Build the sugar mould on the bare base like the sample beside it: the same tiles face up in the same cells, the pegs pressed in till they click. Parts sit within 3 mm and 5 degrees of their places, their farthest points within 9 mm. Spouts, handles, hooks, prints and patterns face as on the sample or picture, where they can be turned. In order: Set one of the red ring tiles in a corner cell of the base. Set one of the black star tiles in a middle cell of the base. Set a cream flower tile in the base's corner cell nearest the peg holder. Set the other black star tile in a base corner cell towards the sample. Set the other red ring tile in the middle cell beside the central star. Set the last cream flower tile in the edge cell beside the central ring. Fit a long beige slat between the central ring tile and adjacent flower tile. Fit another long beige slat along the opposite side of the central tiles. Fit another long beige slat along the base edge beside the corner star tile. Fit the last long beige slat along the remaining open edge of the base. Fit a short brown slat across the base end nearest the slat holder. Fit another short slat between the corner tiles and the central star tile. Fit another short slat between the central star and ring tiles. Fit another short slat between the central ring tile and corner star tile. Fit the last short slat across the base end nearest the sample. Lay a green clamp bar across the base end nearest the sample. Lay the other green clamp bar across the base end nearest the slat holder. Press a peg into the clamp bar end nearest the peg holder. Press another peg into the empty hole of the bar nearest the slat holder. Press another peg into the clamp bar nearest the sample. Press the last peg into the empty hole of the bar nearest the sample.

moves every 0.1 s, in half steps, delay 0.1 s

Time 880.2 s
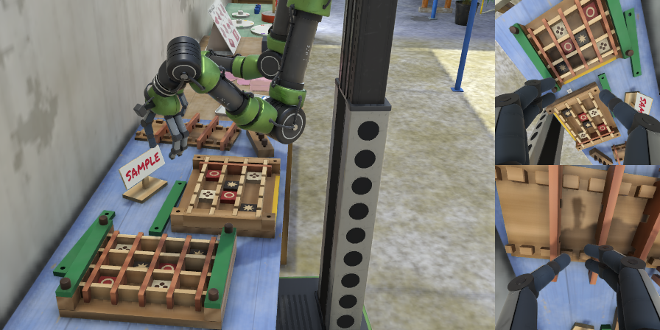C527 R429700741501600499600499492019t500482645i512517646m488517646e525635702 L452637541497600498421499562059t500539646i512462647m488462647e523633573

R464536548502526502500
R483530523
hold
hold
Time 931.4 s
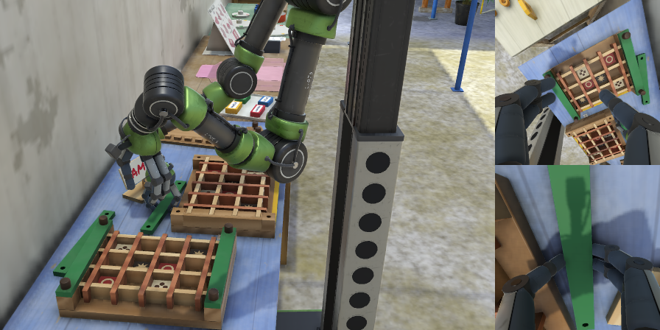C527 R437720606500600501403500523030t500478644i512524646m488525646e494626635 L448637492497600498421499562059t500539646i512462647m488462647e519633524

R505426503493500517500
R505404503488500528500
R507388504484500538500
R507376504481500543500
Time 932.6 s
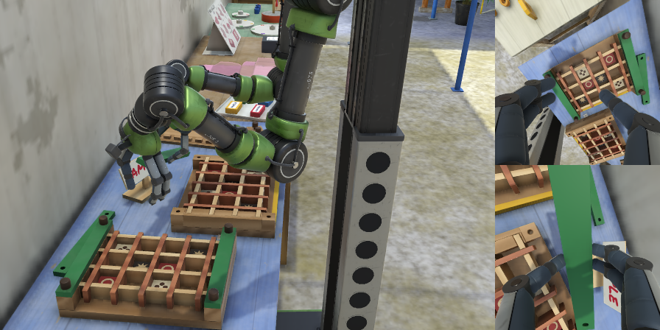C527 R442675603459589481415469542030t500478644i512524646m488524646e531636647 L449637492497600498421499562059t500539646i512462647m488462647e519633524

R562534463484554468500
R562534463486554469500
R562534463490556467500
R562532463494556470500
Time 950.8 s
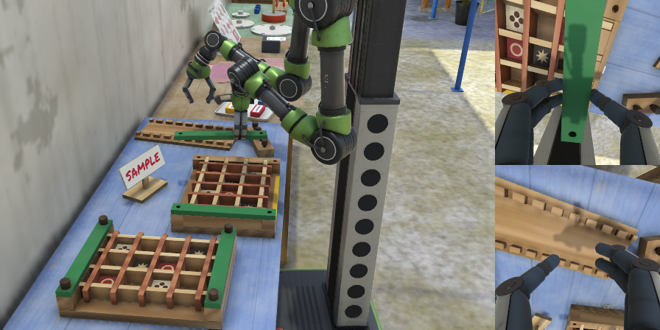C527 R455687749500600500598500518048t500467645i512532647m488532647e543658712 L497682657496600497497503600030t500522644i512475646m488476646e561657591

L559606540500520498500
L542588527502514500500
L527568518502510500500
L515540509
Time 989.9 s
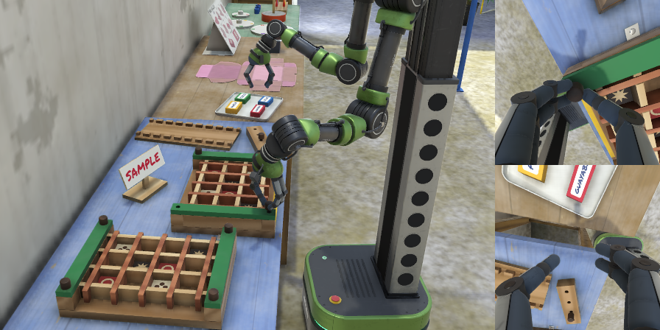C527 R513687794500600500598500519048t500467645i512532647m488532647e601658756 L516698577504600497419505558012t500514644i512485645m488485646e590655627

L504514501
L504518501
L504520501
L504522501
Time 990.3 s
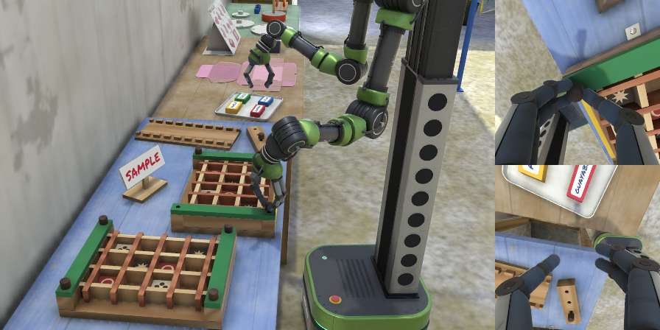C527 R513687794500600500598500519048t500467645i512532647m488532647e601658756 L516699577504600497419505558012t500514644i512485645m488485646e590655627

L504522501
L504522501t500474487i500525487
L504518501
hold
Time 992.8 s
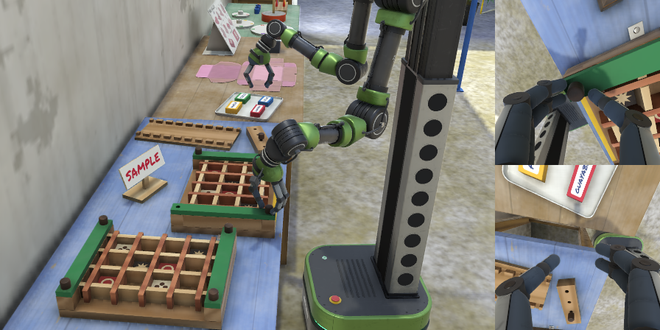C527 R513687794500600500598500519048t500467645i512532647m488532647e601658756 L516700577504600497419505558029t500524645i512477646m488477646e590655628

L501434545500502500500i500500501
L500444584500504500500
L501462620500506502500
L498482644502508502500
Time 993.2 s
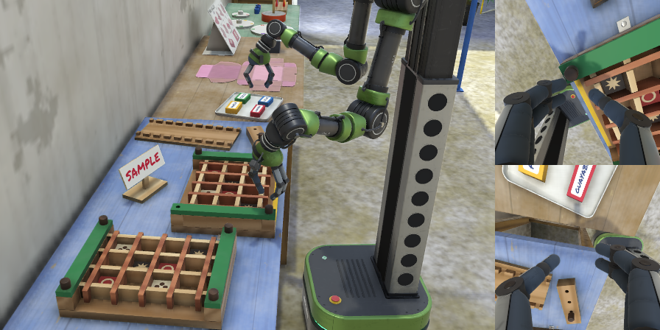C527 R513687794500600500598500519048t500467645i512532647m488532647e601658756 L516690584504600497419505559030t500524646i512477647m488477646e591656630

L500494655
L500498655502506500500
L500500655502508500500
L498500653504508503500
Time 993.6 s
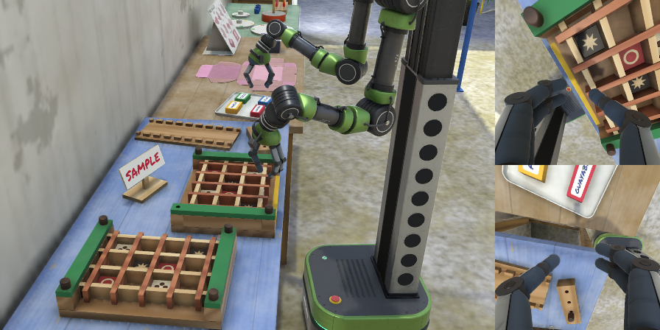C527 R513687794500600500598500519048t500467645i512532647m488532647e601658756 L516688611503600496422505562030t500524646i512477647m488477646e600658640

L498500653504508503500
L498500653504506503500
L498500655504506503500
L500500655504506503500
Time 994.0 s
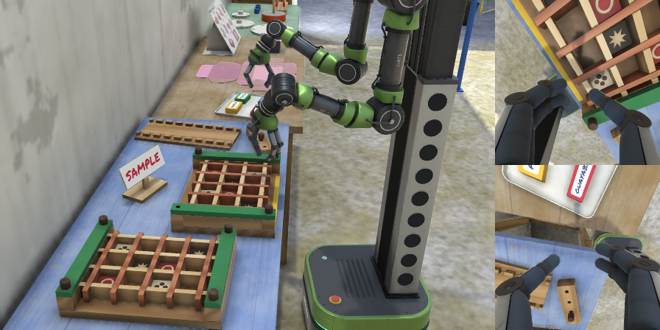C527 R513687794501600500598500519048t500467645i512532647m488532647e601658756 L515688638502600497425504566030t500524646i512477647m488477646e608658644

L498500655502508500500
L498504655502508500500
L496510654504508503500
L498518655504506503500
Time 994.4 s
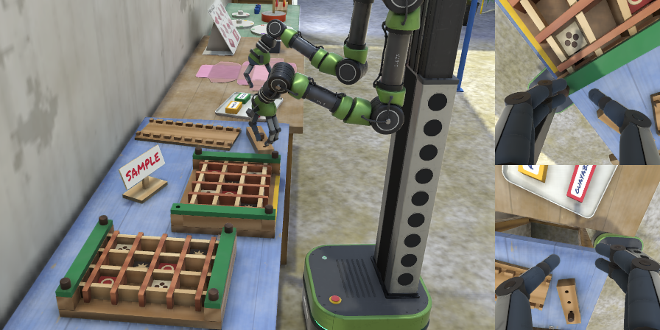C527 R513687794500600500598500519048t500467645i512532647m488532647e601658756 L515688665502600497428503569030t500524646i512477647m488477646e608658644

L498524653504506503500
L498526653504506501500
L497528650504508501500
L497532640
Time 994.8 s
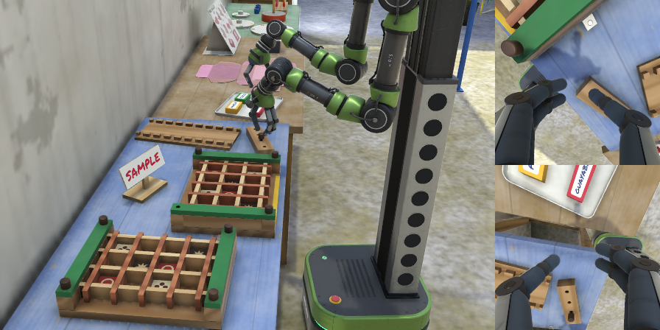C527 R513687794500600500598500519048t500467645i512532647m488532647e601658756 L515692693501600498430502572030t500524646i512477647m488477646e603658647

L497538626502506502500
L498544593
L501544559
L500532529502502500500
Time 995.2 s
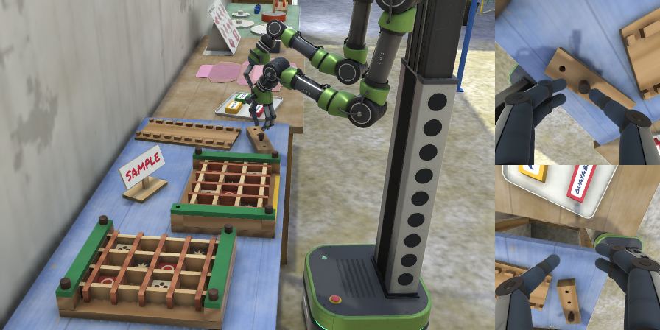C527 R513687794501600500598500519048t500467645i512532647m488532647e601658756 L514699715500600499433501574030t500524646i512477647m488477646e595657654

hold
L500504502
hold
hold
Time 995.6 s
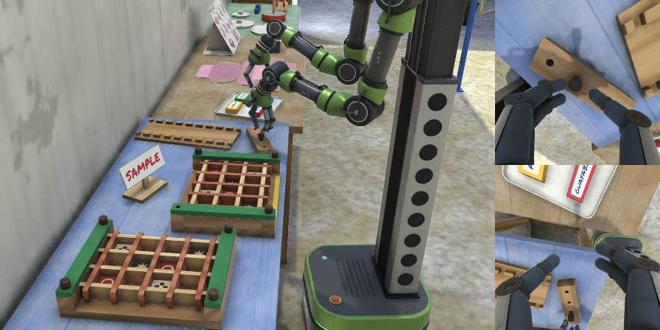C527 R513687794500600500598500519048t500467645i512532647m488532647e601658756 L514703719500600499434501575030t500524646i512477647m488477646e594657655

hold
hold
L503498496
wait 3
L501510496
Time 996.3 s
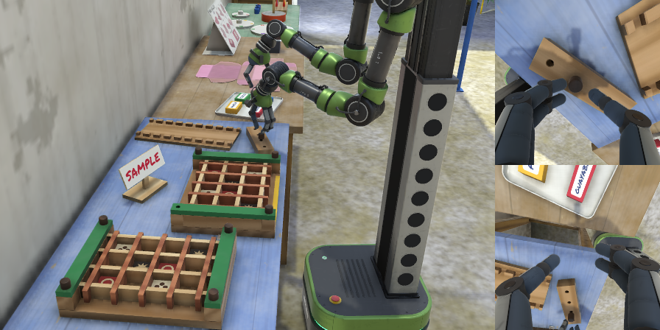C527 R513687794500600500598500519048t500467645i512532647m488532647e601658756 L514703719500600499434501575030t500524646i512477647m488477646e595657655

L501520494502498500500
L501528496
L503528496
L502520498
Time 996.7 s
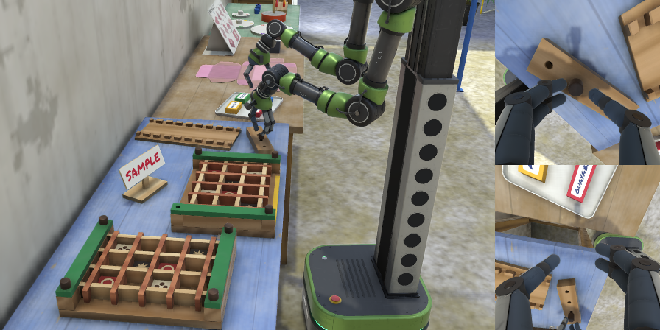C527 R513687794500600500598500519048t500467645i512532647m488532647e601658756 L514706719500600500433500574030t500524646i512477647m488477646e595657654

hold
hold
hold
L502500498t500496500i500505500m500504500
L502502498500502502500t500495500i500506500m500505500
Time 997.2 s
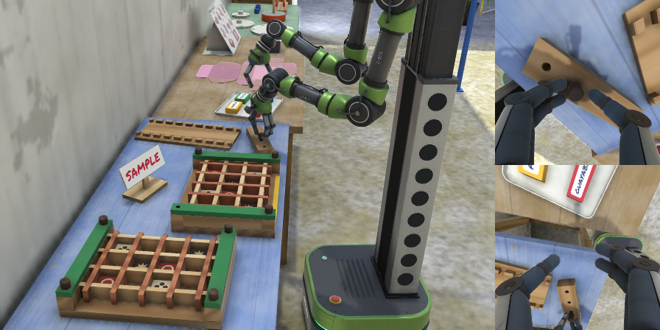C527 R513687794500600500598500519048t500467645i512532647m488532647e601658756 L514709719500600500433500574030t500524646i512477647m488477646e595657654

Lt500495500i500506500
Lt500495500i500506500m500505500
L502498498500500500500t500495500i500506500m500505500
Lt500495500i500506500m500505500
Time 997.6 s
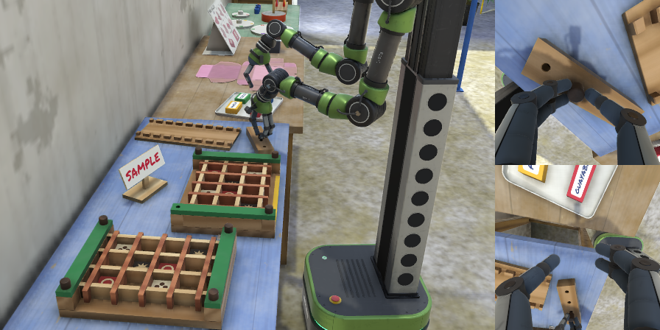C527 R513687794500600500598500519048t500467645i512532647m488532647e601658756 L514709719499600500434500575018t500518646i512484647m488482647e595657654

Lt500494498i500505498m500504499
L500496498t500482491i500514493m500513494
L502482498t500471483i500523488m500522489
L502462498t500469482i500525487m500525488
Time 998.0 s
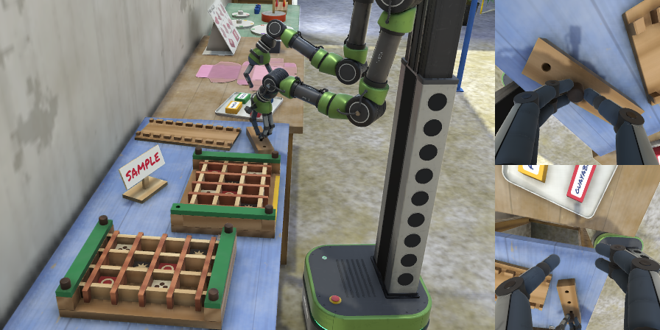C527 R513687794500600500598500519048t500467645i512532647m488532647e601658756 L514709719500600500434500575013t500515645i512486647m488484646e595657654

L500444498t500471483i500526487m500526488
L498432491500498500500t500472484
L485428464500494500500
L471430431498490500500
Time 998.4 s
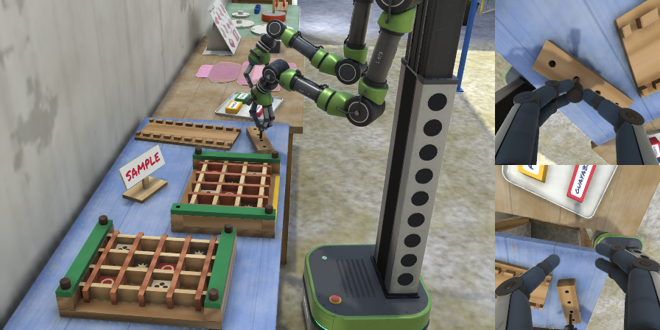C527 R513687794500600500598500519048t500467645i512532647m488532647e601658756 L514699718500600500433500574012t500514644i512486646m488484646e595657654

L455442397498484498500
L446452373498480498500
L440460362498478498500
L437462357498478500500
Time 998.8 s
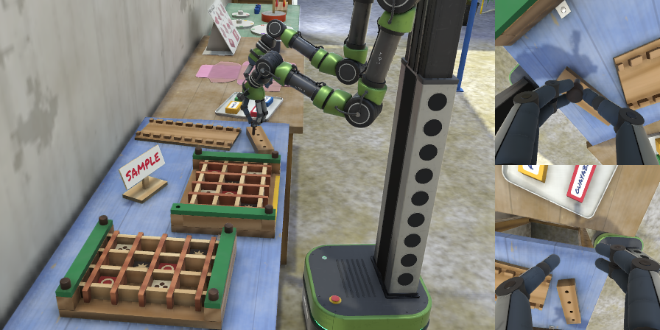C527 R513687794500600500598500519048t500467645i512532647m488532647e601658756 L505689700501600500426501567012t500514644i512486646m488484646e593657652

L437466357498478500500
L439468357496478499500
L439480357496478497500
L437488355498478498500
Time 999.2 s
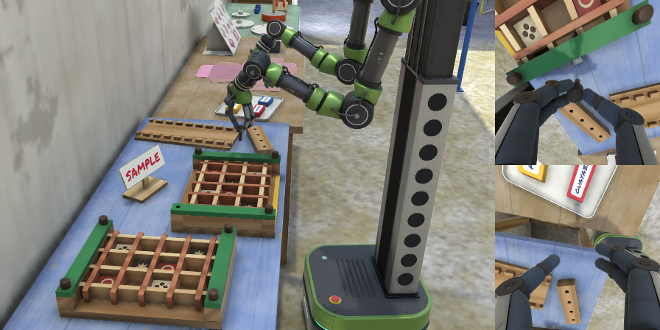C527 R513687794500600500598500519048t500467645i512532647m488532647e601658756 L494683675502600499418502557012t500514644i512486646m488484646e588656649

L437496355498478498500
L435498353498476500500
L437500355496476499500
L437498355496476499500
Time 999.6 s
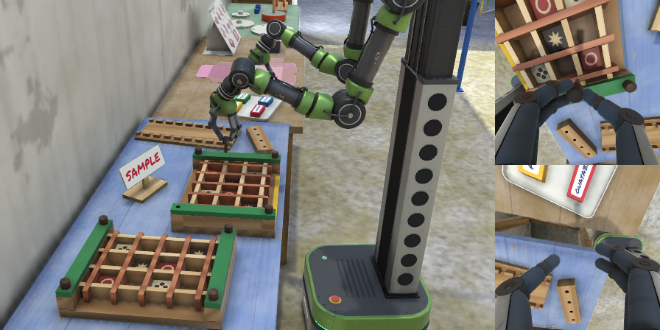C527 R513687794500600500598500519048t500467645i512532647m488532647e601658756 L482683649503600499411504544012t500514644i512486646m488484646e579654644

L437498355498478500500
L435498355498478500500
L435498355498478500500
L437498355498478498500
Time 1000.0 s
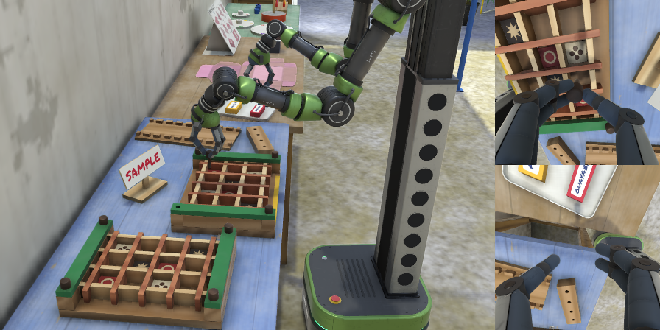C527 R513687794500600500598500519048t500467645i512532647m488532647e601658756 L470683623505600499405505531012t500514644i512486646m488484646e567649637

L437498355498476498500
L439500357498476500500
L442506368498478500500
L450514384498482500500
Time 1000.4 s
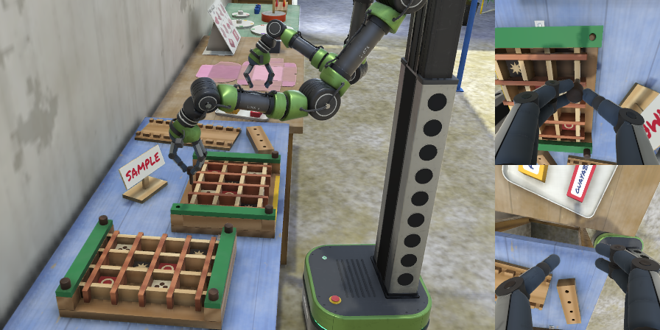C527 R513687794500600500598500519048t500467645i512532647m488532647e602658756 L458683598507600499402507518012t500514644i512486646m488484646e554639626

L462524415498486500500t500473485m500527487
L478532447
L490526478
L497512493
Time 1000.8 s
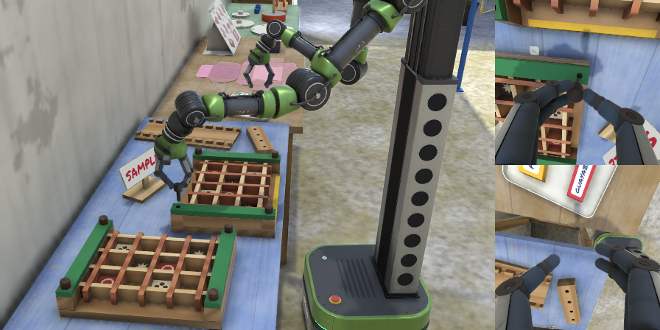C527 R513687794500600500598500519048t500467645i512532647m488532647e602658756 L451688583508600500401508510012t500514644i512486646m488484646e544628617

hold
hold
hold
hold
hold
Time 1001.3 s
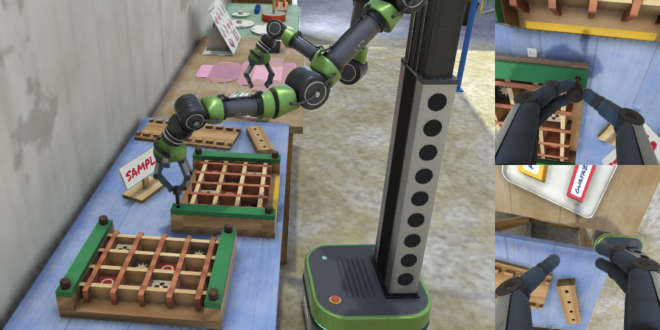C527 R513687794500600500598500519048t500467645i512532647m488532647e602658756 L451689583507600499401508510012t500514644i512486646m488484646e544627616

L502498502
L503498505
hold
hold
hold
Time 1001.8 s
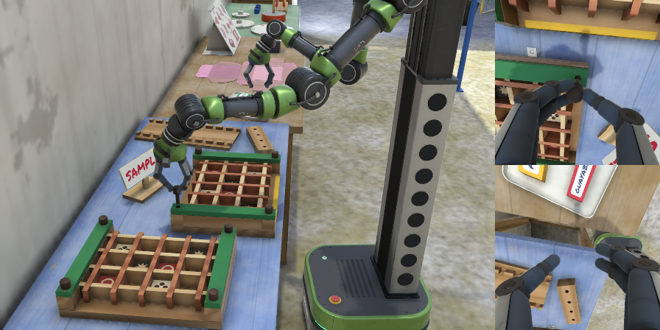C527 R513687794500600500598500519048t500467645i512532647m488532647e602658756 L451689583507600499401508510012t500514644i512486646m488484646e544627616

L502504500500498502500
L502510500
L502516500
L502518500500500502500
L502518500
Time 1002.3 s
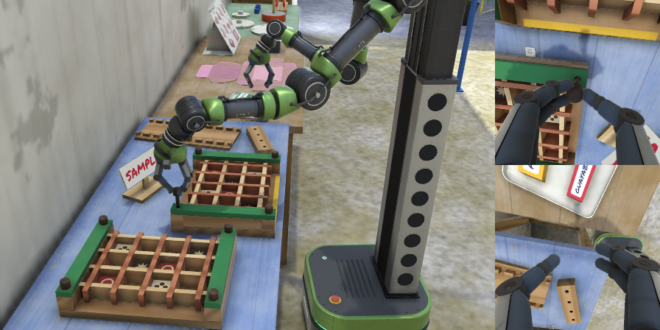C527 R513687794500600500598500519048t500467645i512532647m488532647e602658756 L451691583507600499401507509012t500514644i512486646m488484646e544627616

L502520500
L502518500
L502520500
L502522502
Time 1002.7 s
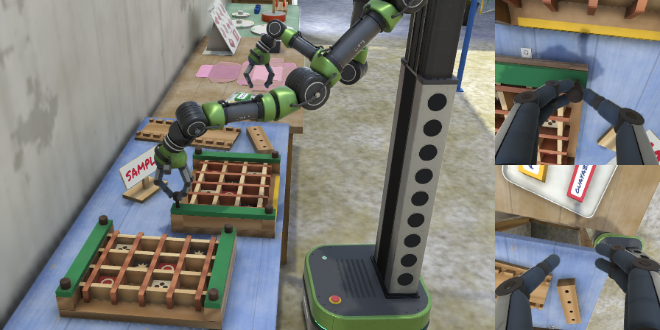C527 R513687794500600500598500519048t500467645i512532647m488532647e602658756 L451695583506600499401506509012t500514644i512486646m488484646e544627616

L504526503t500474486i500527486m500527486
L504522503
hold
hold
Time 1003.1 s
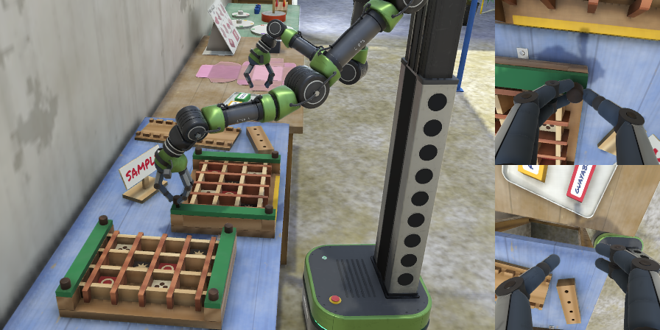C527 R513687794500600500598500519048t500467645i512532647m488532647e602658756 L451697583506600499401506509012t500514644i512487646m488484646e543626616

hold
L504516501
L504520501
L504522501
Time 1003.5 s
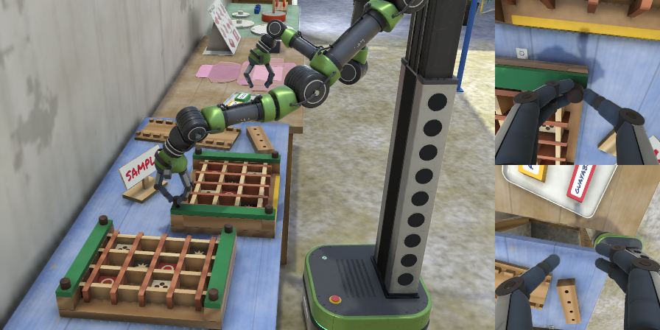C527 R513687794500600500598500519048t500467645i512532647m488532647e601658756 L451698583506600498401506509012t500514644i512487646m488484646e543626616

L504522503
L504522503
L504522503
hold
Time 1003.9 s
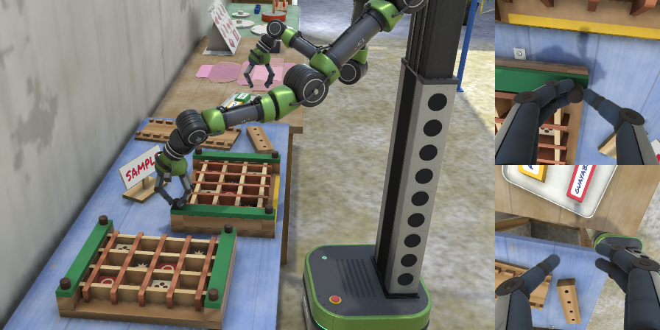C527 R513687794500600500598500519048t500467645i512532647m488532647e601658756 L451700583506600499401506509012t500514644i512487646m488484645e542625616

L504514501
hold
hold
L504518503
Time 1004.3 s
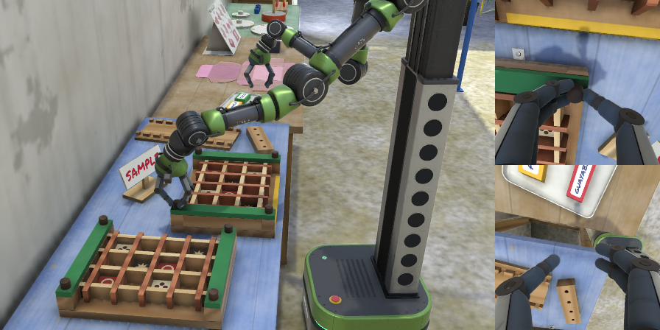C527 R513687794500600500598500519048t500467645i512532647m488532647e601658756 L451701583506600499401506509012t500514644i512487646m488484645e542624615

L504520503
L504522503t500471483i500525488m500524489
hold
hold
hold
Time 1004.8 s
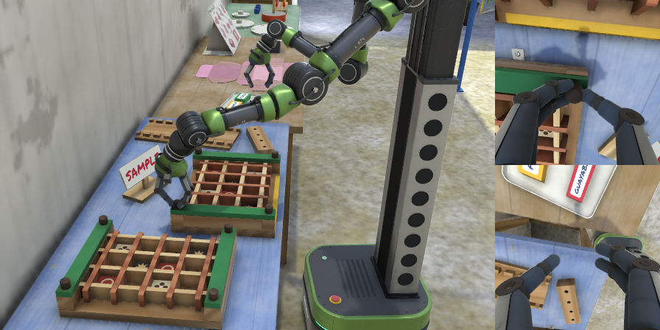C527 R513687794500600500598500519048t500467645i512532647m488532647e601658756 L450701583506600498401506509011t500513643i512486646m488483645e541624615

L505514503
L505508503
L505502503
L505496503
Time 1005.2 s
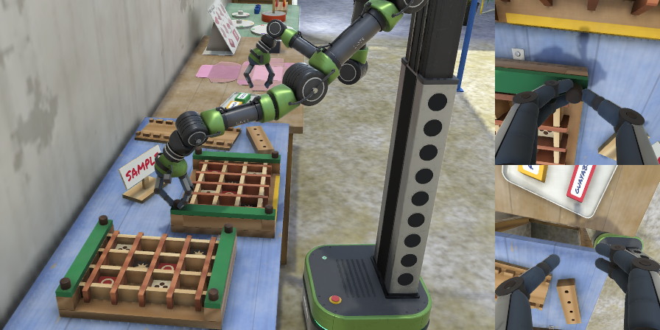C527 R513687794500600500598500519048t500467645i512532647m488532647e601658756 L451701583506600498401506509011t500513643i512486646m488483646e541624615

hold
L504496503
hold
hold
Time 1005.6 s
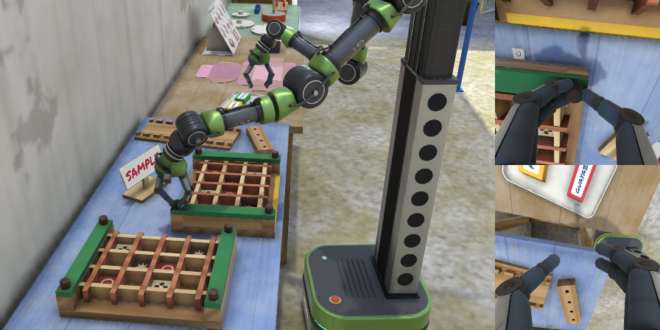C527 R513687794501600500598499518048t500467645i512532647m488532647e601658756 L451701583506600499401506509011t500513643i512486646m488483646e543626616

hold
Lt500479489i500520491m500520492
L502498500t500493497i500507498m500507498
Lt500501500i500499500m500499500
Lt500502500i500498500m500498500
Lt500503500i500497500m500497500
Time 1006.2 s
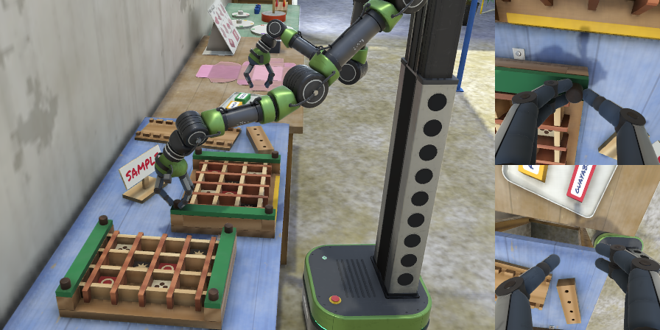C527 R513687794500600500598500519048t500467645i512532647m488532647e602658756 L451701583506600499401506509015t500515643i512484647m488481646e542625616

Lt500503500i500496500m500496500
Lt500506501i500493500m500495500
Lt500506501
L502490502t500510502i500491500m500492501
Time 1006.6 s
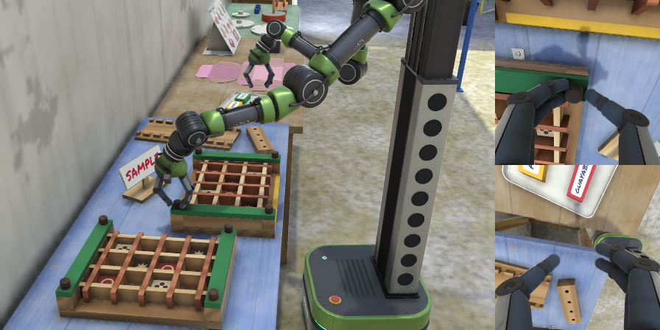C527 R513687794501600500598500519048t500467645i512532647m488532647e602658756 L451701583506600499401506509025t500520644i512479647m488477646e542625616

L502476502t500513501i500489500m500490500
L504460501m500492500
L510446502m500496500
L527438505500500502500
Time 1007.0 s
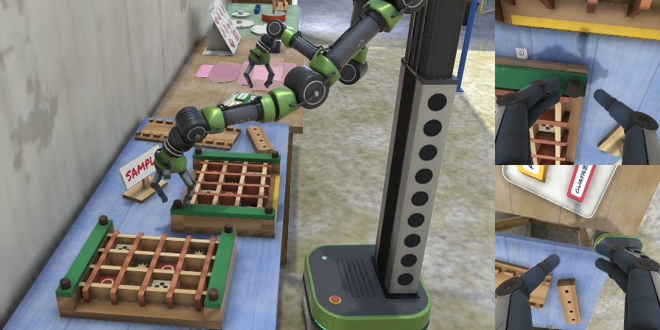C527 R513687794500600500598500519048t500467645i512532647m488532647e602658756 L451697583506600499401506509047t500532645i512468647m488468646e543626616

L555432513501500504500
L578436519501500506500
L586444521500500508500
L580460520501500506500
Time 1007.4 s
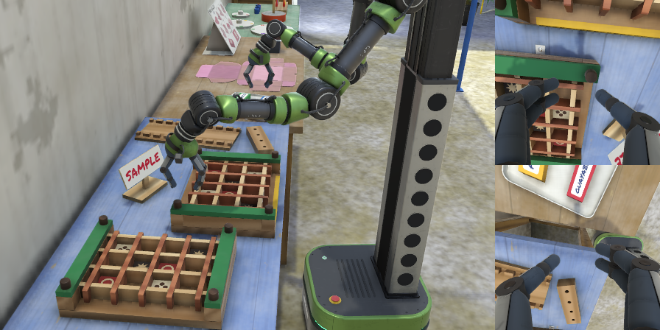C527 R513687794501600500598499519048t500467645i512532647m488532647e602658756 L460685585503600499400503509050t500534645i512467647m488467647e552636619

L564480515501500504500
L541494510
L521500506502500500500
hold
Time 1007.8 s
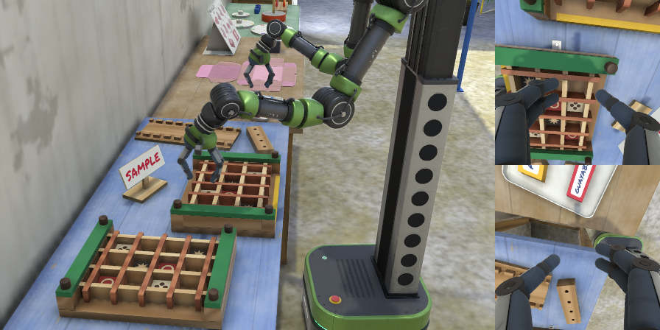C527 R513687794500600500598500519048t500467645i512532647m488532647e601658756 L470682587500600499400500509050t500534645i512467647m488467647e563644623

hold
hold
hold
hold
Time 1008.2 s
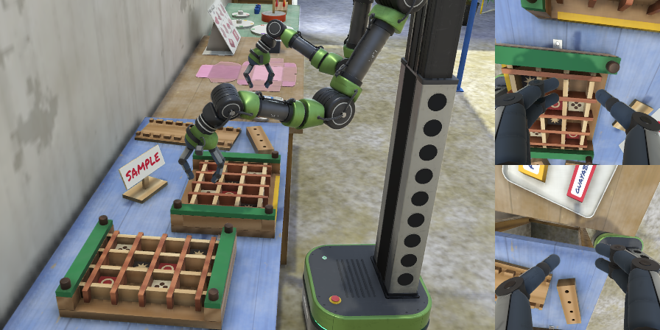C527 R513687794500600500598500519048t500467645i512532647m488532647e601658756 L470682587500600500400500509050t500534645i512467647m488467647e564645623

hold
hold
hold
hold
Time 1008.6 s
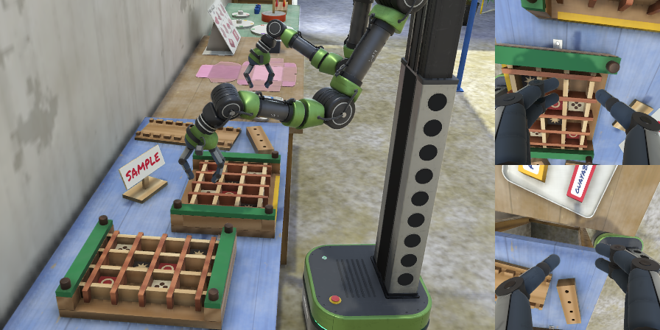C527 R513687794500600500598500519048t500467645i512532647m488532647e602658756 L470682587500600500400500509050t500534645i512467647m488467647e564644623

done
